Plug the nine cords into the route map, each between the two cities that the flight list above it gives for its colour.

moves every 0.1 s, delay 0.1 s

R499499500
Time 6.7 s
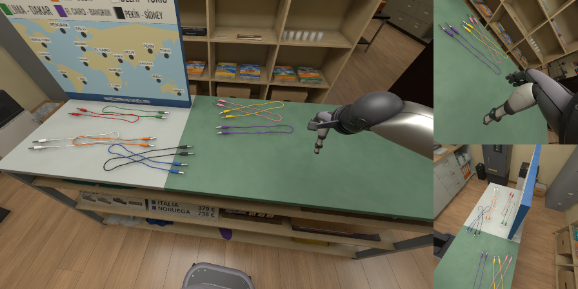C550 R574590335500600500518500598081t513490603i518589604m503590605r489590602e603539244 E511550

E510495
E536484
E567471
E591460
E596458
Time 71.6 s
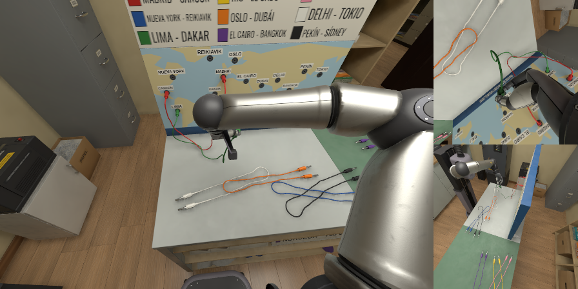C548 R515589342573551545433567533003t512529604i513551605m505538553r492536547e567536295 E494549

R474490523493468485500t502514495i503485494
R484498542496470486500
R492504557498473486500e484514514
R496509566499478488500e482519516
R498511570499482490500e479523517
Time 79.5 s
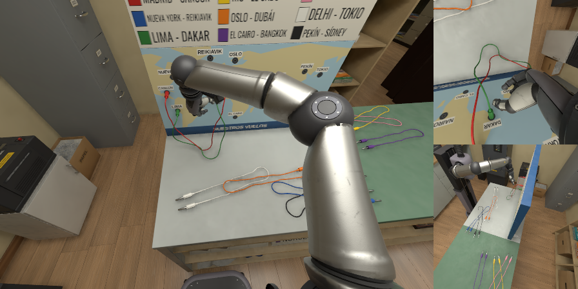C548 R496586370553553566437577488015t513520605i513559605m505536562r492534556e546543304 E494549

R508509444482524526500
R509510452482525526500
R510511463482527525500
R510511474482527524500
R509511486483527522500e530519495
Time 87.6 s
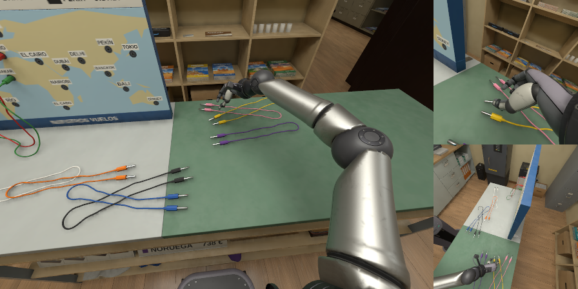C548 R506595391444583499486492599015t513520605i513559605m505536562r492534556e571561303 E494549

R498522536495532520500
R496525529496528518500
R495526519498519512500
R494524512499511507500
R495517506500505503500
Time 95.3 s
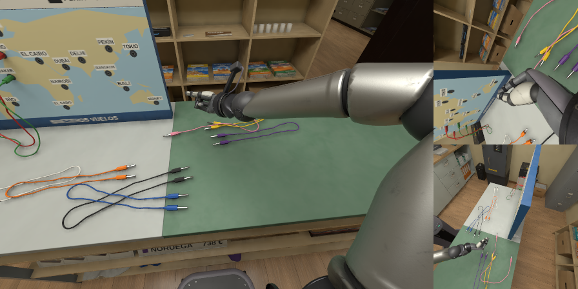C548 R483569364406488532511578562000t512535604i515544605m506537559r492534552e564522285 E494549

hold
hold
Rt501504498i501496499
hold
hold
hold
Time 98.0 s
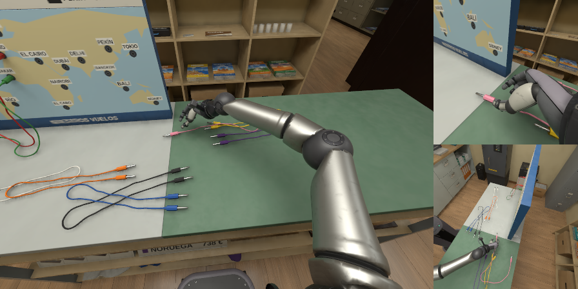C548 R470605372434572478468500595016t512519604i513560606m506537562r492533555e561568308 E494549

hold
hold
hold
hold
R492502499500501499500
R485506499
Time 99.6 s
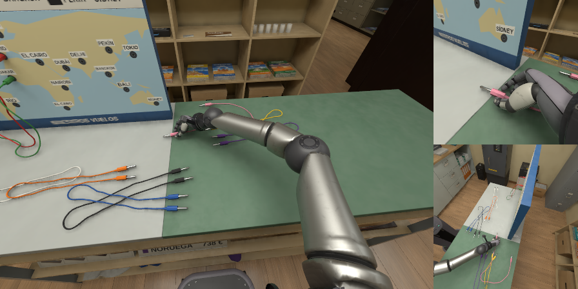C548 R462618372435573479469500595010t513523604i513556605m506537562r492533555e553573310 E494549

hold
Rt499504500i500495500
Rt500505500i501492499
Rt500505500i501491499
Rt499501500i500495500
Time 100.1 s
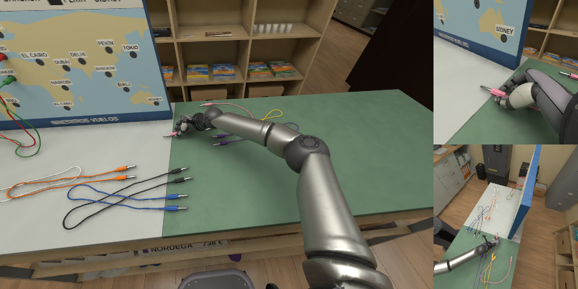C548 R462618372435573479469500595005t513526605i513551606m506537562r492533555e553573310 E494549

Rt500506498i501493497m500500499
Rt500512496i502488495m500500497r500500498
Rt501517494i503484493
Rm500500497r500500497
Rm500500497
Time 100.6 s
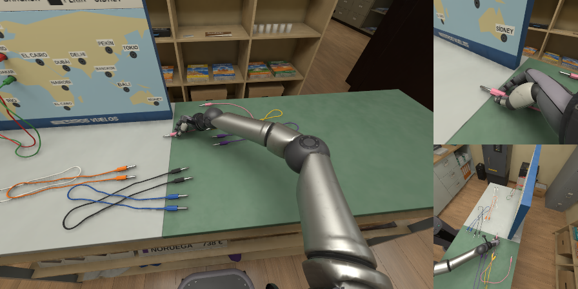C548 R462618372435573479469500595003t514527605i514549605m506537560r492533553e553574310 E494549

Rr500500498
Rm500500497r500500498
hold
Rm500500498r500500498
R499500499m500500498r500501498
R499496499
R499489499
R499477498t500514495i501487495m500501498r500501498
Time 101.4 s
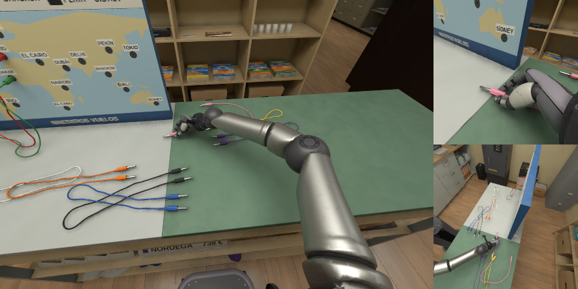C548 R462617372435573479469500595003t513527604i514549606m506537554r492534549e553573310 E494549

R500467495t501509497i501491497e507484498
R501462486496503503500t501508498i501493498r500501499
R502463478490506506500m500500501
R502468475483510510500
R502473476479513513500r500500501
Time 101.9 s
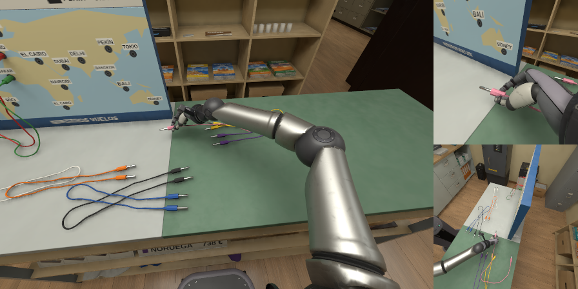C548 R463605368432569477473505596004t513527604i514550606m506538553r492536547e557566309 E494549

R501479480476515515500
R500482483475515516500
R500485486474515516500
R499486488474516516500e510495496
R499488489474516515500
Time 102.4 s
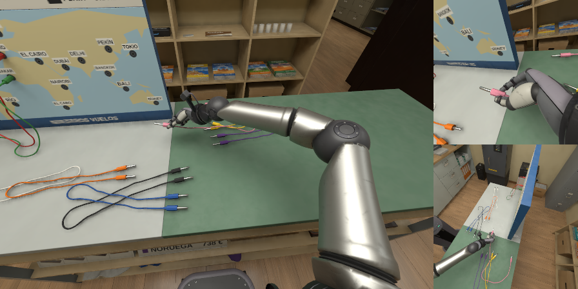C548 R462596361415545474488532594004t513527605i514550606m506538554r492535548e563559306 E494549

R498488490474516515500
R498489491473516515500
R497489491473516515500i501491497
R497490493473516515500
R496490494474516514500
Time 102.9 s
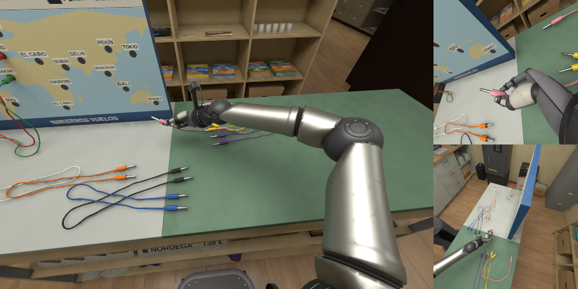C548 R462591358404521481497560580004t513527605i514550606m506538554r492535548e565556305 E494549

R496491495475515514500
R495491496477514512500
R496493497480513511500
R496494498484511508500
R497496499490507505500
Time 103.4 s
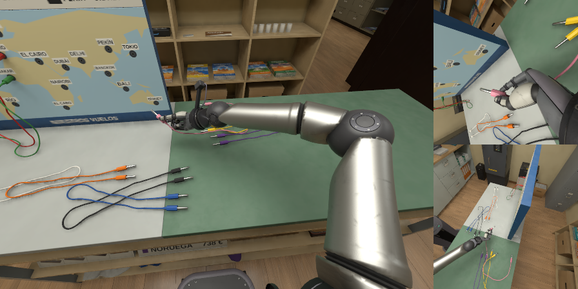C548 R460587357400498500498584555004t513527605i513550606m506538554r492535548e565551303 E494549

R498497499495504503500
hold
hold
hold
hold
hold
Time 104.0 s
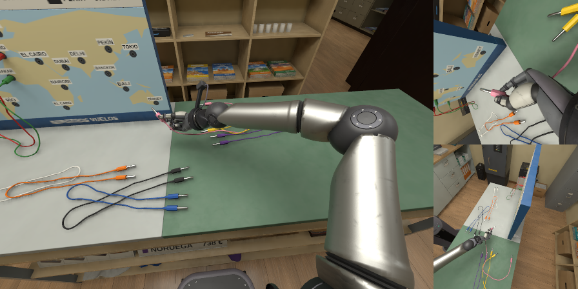C548 R460586357400494505497587549004t513527605i513550606m506538554r492535548e564549303 E494549

B500501500
B500509500
B500524500
B500540501
B500550501
B500552501
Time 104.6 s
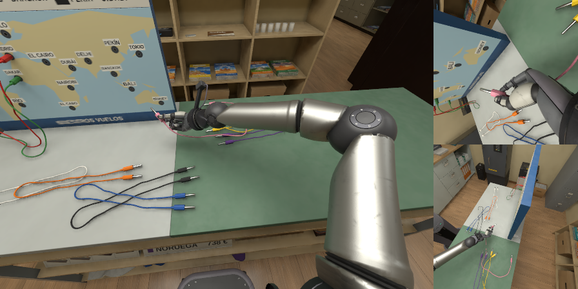C548 R459586357400494505497587549004t513527605i513550606m506538554r492535548e562548303 E494549

B499546501
B499534501
B500517500
hold
hold
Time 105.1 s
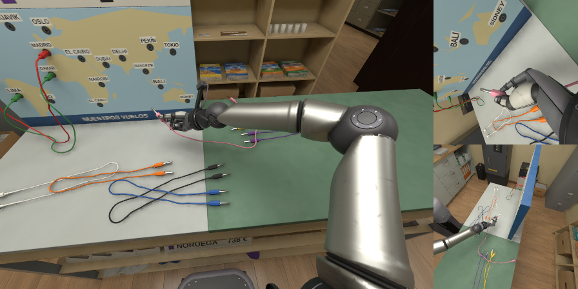C548 R460586357400494505498587549004t513527605i513550606m506538554r492535548e566549303 E494549

hold
hold
hold
hold
hold
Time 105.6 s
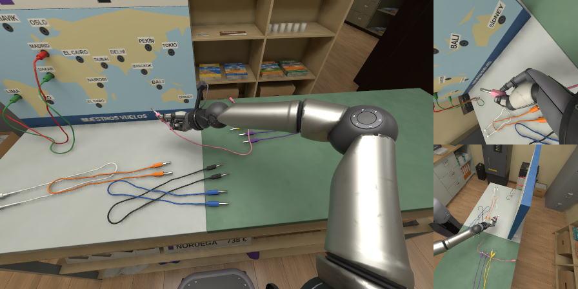C548 R460586357400494505497587549004t513527605i513550606m506538554r492535548e564549303 E494549

hold
hold
R498498498496503502500
R497497497492507504500
R495494495486512507500
R494492495482516509500
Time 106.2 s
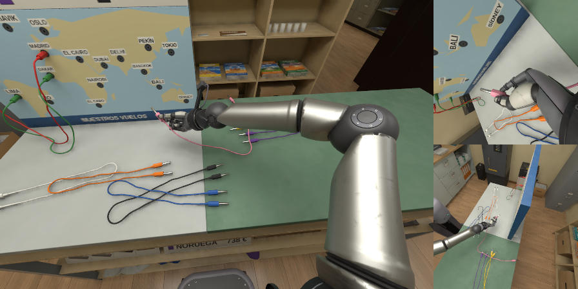C548 R459586357401492508497589546004t513527605i513550606m506538554r492535548e563547302 E494549

R493490497479519511500
R492489500477521512500
R491489505476522513500i502490497
R489490510475523513500t501510497i502489496r500500499
R488491520475523513500t501512496i502487495m500500499r500501499
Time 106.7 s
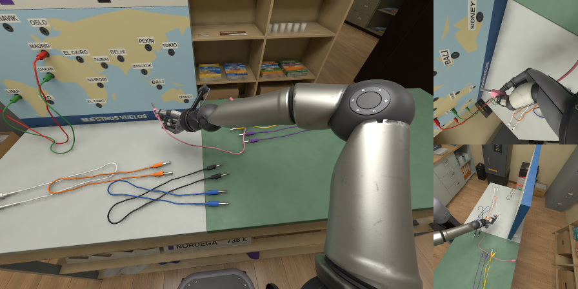C548 R457582357408484535492597521004t513527605i513550606m506538554r492535548e554534298 E494549

R487493528476522512500t501514496i502486495
R488497537479520511500t501515495i502485494
R489500541483516509500t502517494i503483493
R492502538488510506500e477516511
R494502531t502515495i501485494e483516510
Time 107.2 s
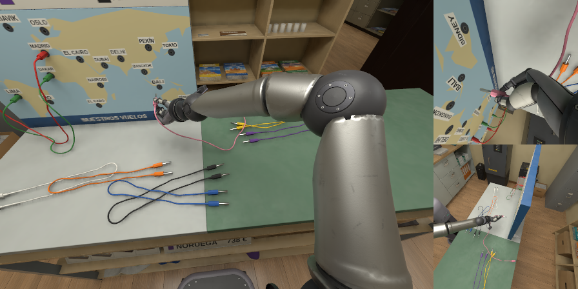C548 R453580369424486564478598495004t512527604i515549606m506538553r492536547e543533299 E494549

R497502519t501510497i496490496e489511506
R498501509500501501500t502507498i496493497
hold
Ri501492498m500500501
R500499500r500499501
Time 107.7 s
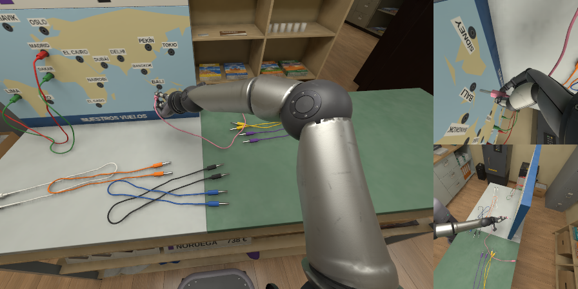C548 R452581378428488568475596491005t511526605i513549605m506538553r492536547e538537301 E494549

hold
hold
R500499502499500500500
R500499505498499500500
R500499507
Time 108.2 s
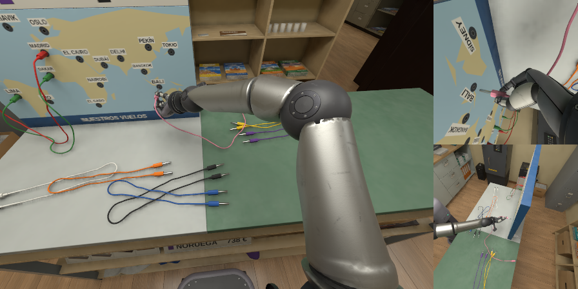C548 R452581378428488568475596491004t512527604i513549606m506538554r492535548e538537301 E494549

R499500508498499500500
R499499508
R499500507
R499499507
R499499506
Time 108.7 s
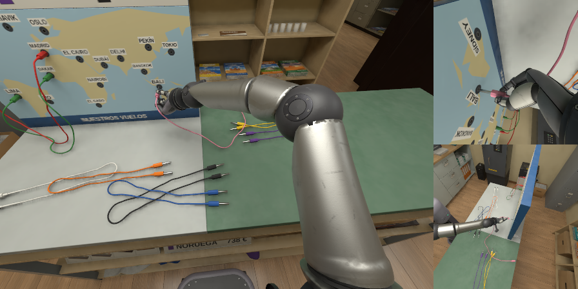C548 R452581381427489568475596488004t512527604i513549606m506538554r492535548e537539302 E494549

R499499505
R499499503
hold
hold
R500499500
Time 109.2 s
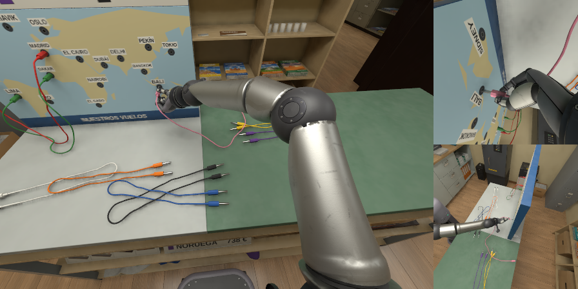C548 R452581384427489568475596488005t512527604i513549606m506538554r492535548e536541303 E494549

hold
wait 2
R499499501t502513496i502487495
R499498503t502516495i503484494
Rm500500499r500501499
R500499502i503484494
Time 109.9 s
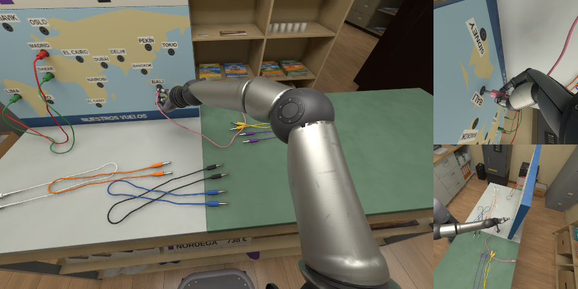C548 R452581384427489568475596488004t512527604i513549606m506538554r492535548e535541303 E494549

R500498504
R500498508
R500497512t503517494i502482492
R500497514t503520493i503479491
R500497516t504523491i504476489
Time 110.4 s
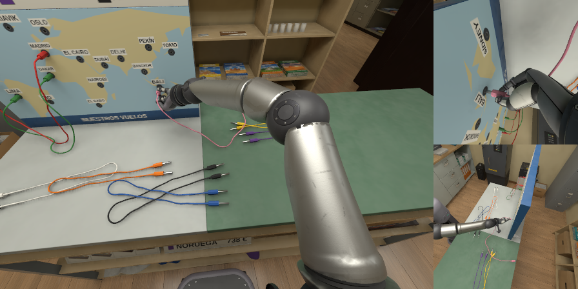C548 R452581386427490568475596488003t511528604i514549606m506538553r492536547e534543304 E494549

R501496515t504526489i505474487
R501495517t506528487i506471484
R501495519t507530485i507467481
R500495517
hold
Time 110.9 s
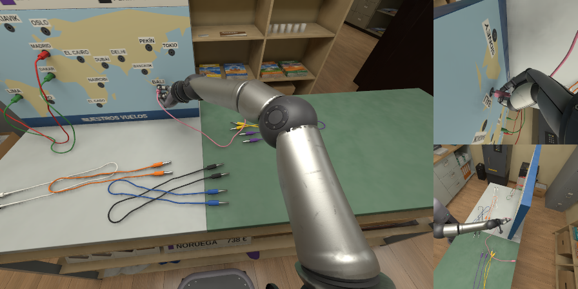C548 R452581391427490567475596487001t507531603i513550606m506538553r492536547e532546306 E494549

R500495508
hold
hold
hold
R500497502
R500498499
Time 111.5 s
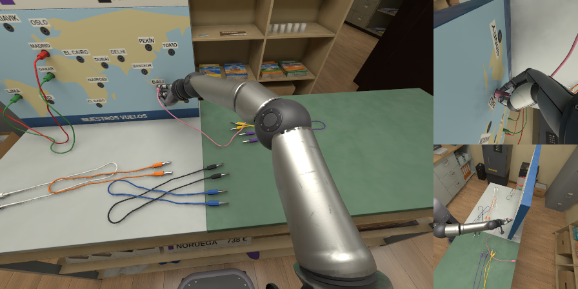C548 R452581392427491567476596487000t506531603i513551606m506538553r492536547e531547306 E494549

R500499497
R500499496501501500500t507522491i505474488
R500499496t502508497i501491497
Rt499500500i500501500
Rt500499500i500502500
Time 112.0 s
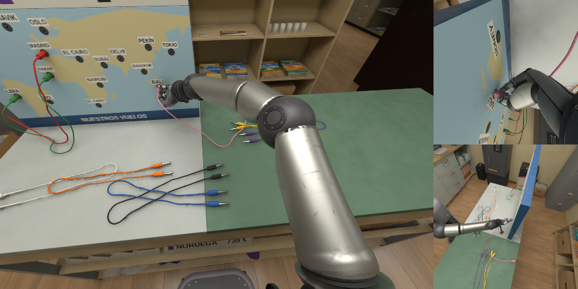C548 R452581391427490568475596488002t507530603i513551606m506538553r492536547e532546304 E494549

Rt500497500i500503500
Rt500496499i500503499
Rt502493500i499506499m500498503r500499504
Rt504495501i499504499m500498504
Rt504496502i499502500m500498506r500499504
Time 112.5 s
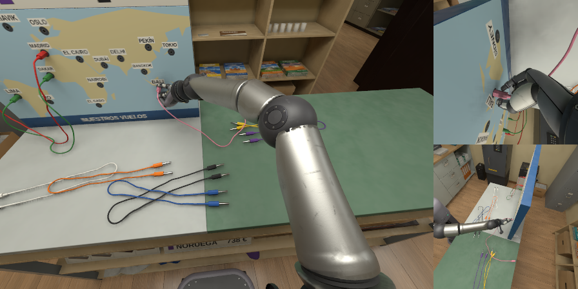C548 R452581391427490568475596488010t508524603i513557606m506537554r492536549e532545305 E494549

Rt503498501m500500505r500499504
Rt502499500i500499500m499501505r500499504
Rr500499503
Rt501500500r500499502
hold
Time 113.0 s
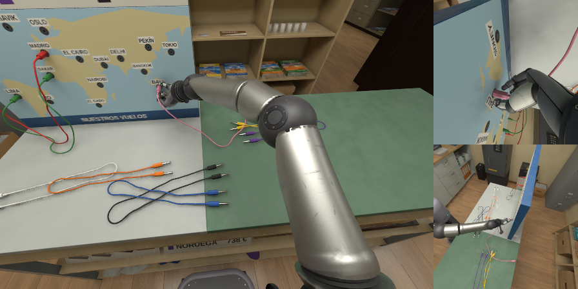C548 R452581391427490568475596488013t512521604i512558605m505536561r492534555e532545304 E494549

Rm500500501
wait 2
R503499495t500498500i500501500
R508500490
R517501481
R525502474501499498500
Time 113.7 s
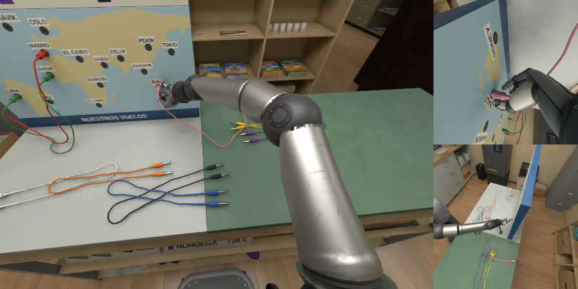C548 R453581389427490568475596488015t512520604i513559605m505536562r492534555e533544304 E494549

R536502475506496490500
R544501482512492480500
R551502493517489472500
R556502503519488468500e519480486
R559503510520488466500e517486490
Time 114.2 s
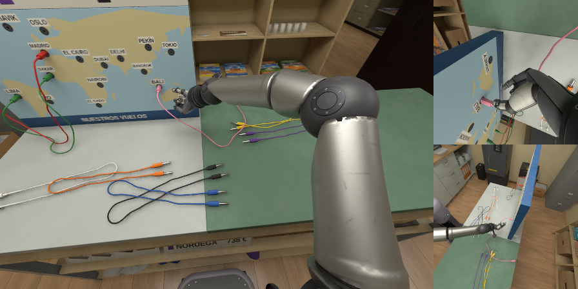C548 R469582382421497561496600500015t512519604i513559605m505536562r492534555e545535300 E494549

R561503516520488466500e516490492
R559504519519488467500
R556504520518489469500
R548504518515491474500
R538504515512493479500
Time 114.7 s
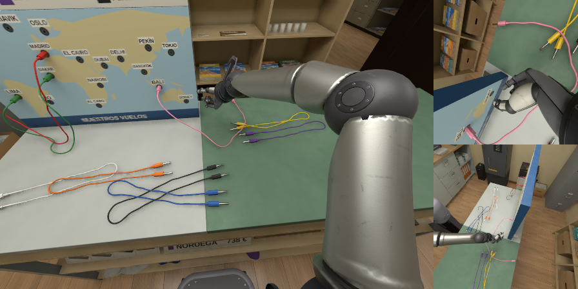C548 R492585388415519549536589528016t512519604i513559605m505536562r492534555e551531297 E494549

R524502510508495486500
R512501505
hold
hold
hold
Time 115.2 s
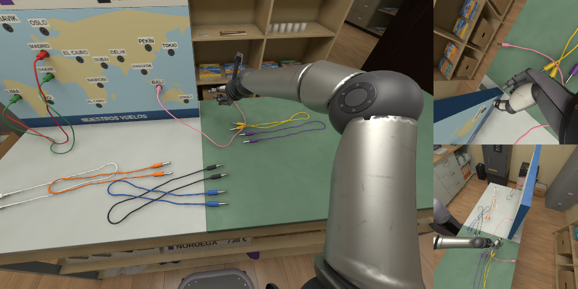C548 R500586392416528547548579538016t512519604i513559605m505536562r492534555e553531297 E494549

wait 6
R506498492503500497500
R515498486506500494500
R531497485511499489500
R545497488516499485500
R557497496519499482500
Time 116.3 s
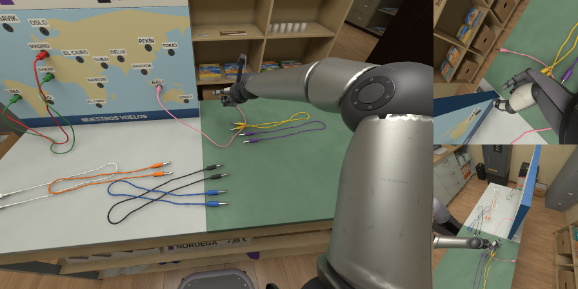C548 R506586389418530549553573544016t512519604i513559605m505536562r492534555e554528293 E494549

R563498503520500480500
R563499510519502480500
R558501513517503482500
R549502515513503484500
R539502514510503487500
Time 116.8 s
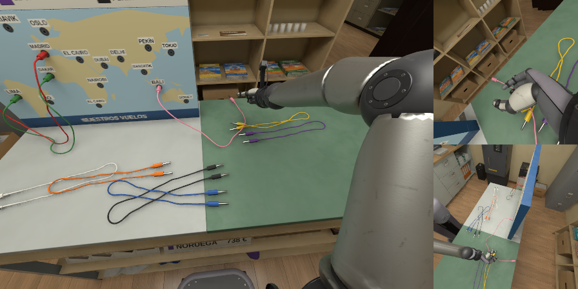C548 R530587391427537558568545558016t512519604i513559605m505536562r492534555e554523289 E494549

R525501510506503491500
hold
hold
hold
hold
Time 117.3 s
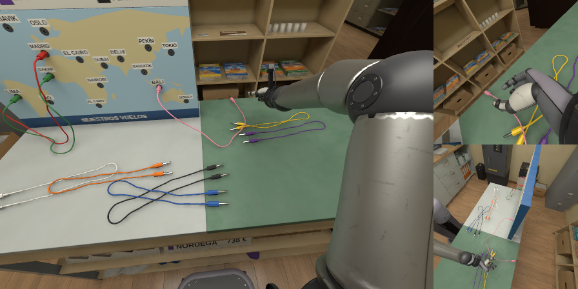C548 R538587395432539562574534559016t512519604i513559605m505536562r492534555e552524290 E494549

hold
hold
B501504500
B503516500
B506531500
B508544500
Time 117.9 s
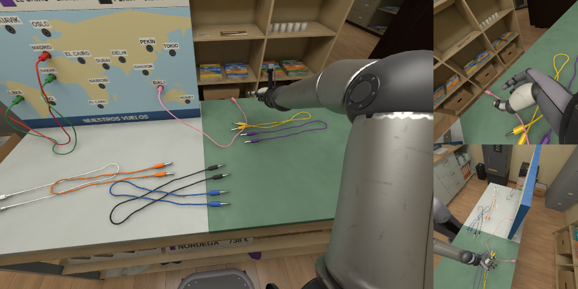C548 R537587395432539562574534558016t512519604i513559605m505536562r492534555e551524290 E494549

B509551500
B509551499
B508543499
B505529500
hold
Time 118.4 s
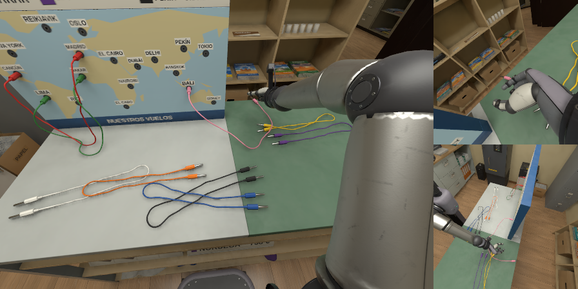C548 R539587395433540563574533558016t512519604i513559605m505536562r492534555e554524290 E494549

hold
hold
hold
hold
hold
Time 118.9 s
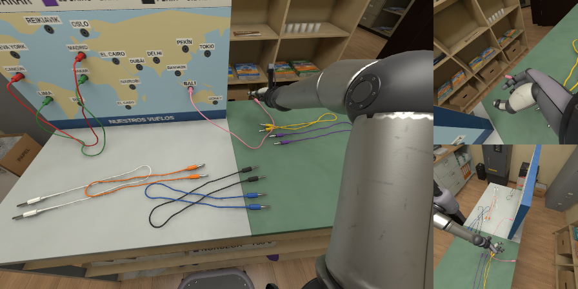C548 R538587395433539562574534558016t512519604i513559605m505536562r492534555e551524290 E494549

hold
hold
R506499506500503495500
R513500514500506490500
R524503525501509483500
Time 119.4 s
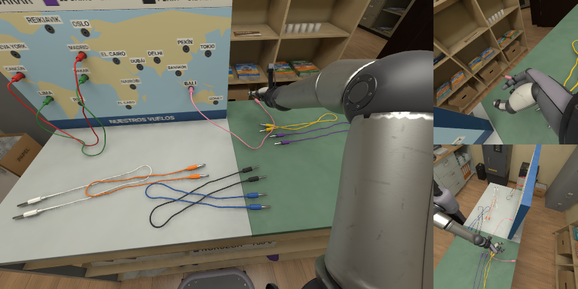C548 R539587396434541563575532557016t512519604i513559605m505536562r492534555e551524291 E494549

R531508534501511480500
R533518541501512478500
R530528543501511478500
R521536538501510481500
R511539530501507486500
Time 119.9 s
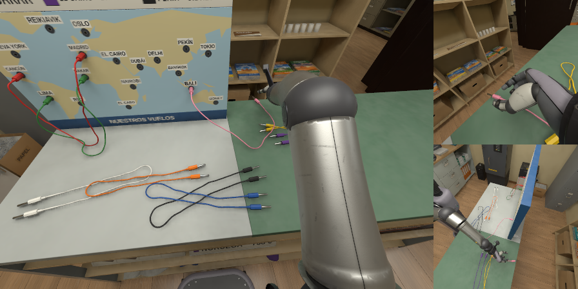C548 R553594410457555571588510546016t512519604i513559605m505536562r492534555e538535300 E494549

R503536521501504491500
R499529513
R498519506
R498510502501501499500
hold
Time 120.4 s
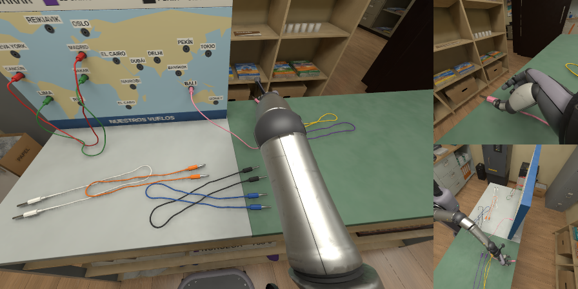C548 R555607417466559573591501541016t512519604i513559605m505536562r492534555e532554307 E494549

hold
hold
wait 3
R500498499
R501498499
hold
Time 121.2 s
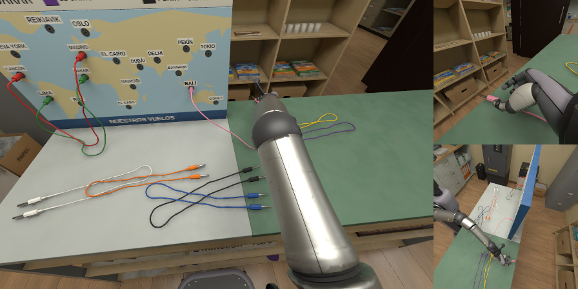C548 R555607418467559574591500541016t512519604i513559605m505536562r492534555e531556308 E494549

hold
hold
hold
R498501506
R496505512499500499500
R496510517
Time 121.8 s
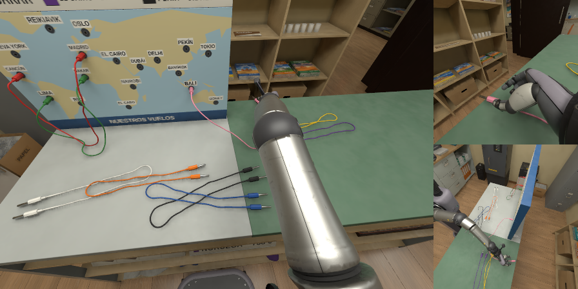C548 R555607418467558574591500541016t512519604i513559605m505536562r492534555e532556308 E494549

R496513517499500499500
R497517513
R498519508t501501500i500499500
R498518504t501505499i501494499
R499516501t500502500i500498500
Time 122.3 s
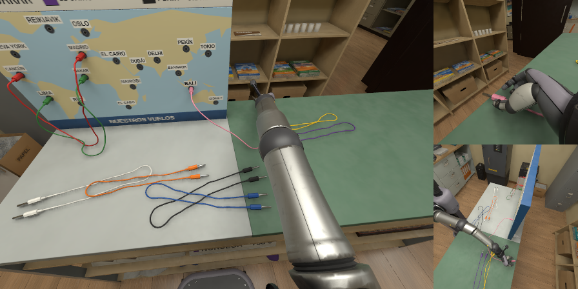C548 R554614424467560573591500541015t512520604i513558605m505536562r492534555e537568310 E494549

Rt501505499i501494499
R499505499t500500501i500501500
hold
Rt500501501i500498501
Rt500505500
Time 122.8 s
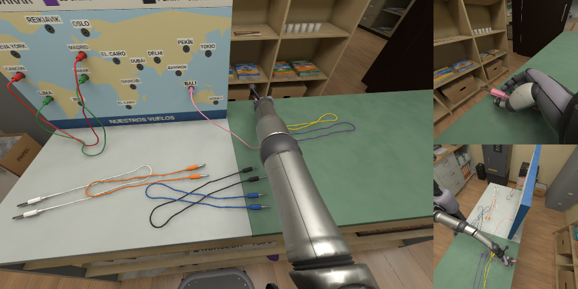C548 R554617425467560573591500541010t513523605i513556605m505536562r492534555e539574310 E494549

Rt500506500i500496500
Rt499506500i500493500
hold
Rt499506498i500494498
Rt500514496i502486495m500500498r500501498
